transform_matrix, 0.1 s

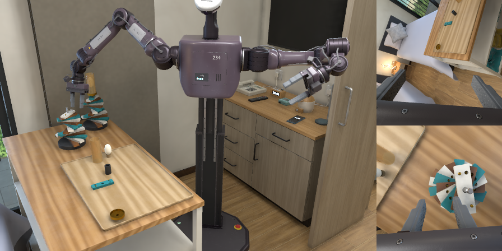R 12 -719 236, 26 -6 -96, -21 -98 0, 44. L 386 332 473, 20 -84 -50, -55 33 -77, 110. Base. Camera 1786 101 951, -91 -11 -41, -12 99 0
right matrix: 0.944 -0.210 0.256 0.012 -0.202 -0.978 -0.060 -0.719 0.263 0.005 -0.965 0.236; gripper: 0.044
left matrix: -0.810 -0.552 0.197 0.386 -0.428 0.329 -0.842 0.332 0.400 -0.767 -0.503 0.473; gripper: 0.110
base: 0.000 0.000 0.000

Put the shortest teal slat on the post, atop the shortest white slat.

right matrix: 0.923 -0.278 0.266 0.052 -0.266 -0.961 -0.081 -0.686 0.278 0.004 -0.960 0.235
left matrix: -0.810 -0.553 0.196 0.387 -0.428 0.328 -0.842 0.332 0.401 -0.766 -0.502 0.472
